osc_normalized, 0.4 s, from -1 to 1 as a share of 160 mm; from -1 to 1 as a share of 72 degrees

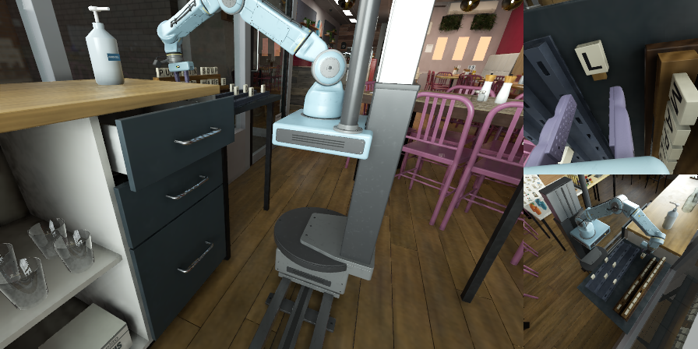R 679 91 877, -11 0 -99, 99 5 -11, 37. Base. Camera -127 988 982, 37 -83 -42, -91 -42 3

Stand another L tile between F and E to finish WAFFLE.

[-0.049, 0.007, -0.035, 0.007, -0.056, 0.021, -0.02, 0.000, 0.000, 0.000]
